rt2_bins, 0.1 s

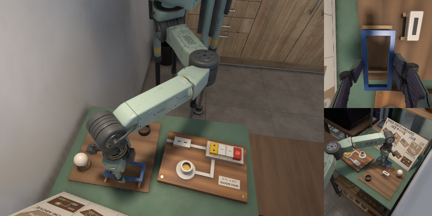R 822 157 858, 0 0 -100, -94 -35 0, 59. Base. Camera 947 376 1476, -52 -30 -80, -49 87 -1

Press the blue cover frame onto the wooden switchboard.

0 116 142 137 128 128 127 149 128 128 128
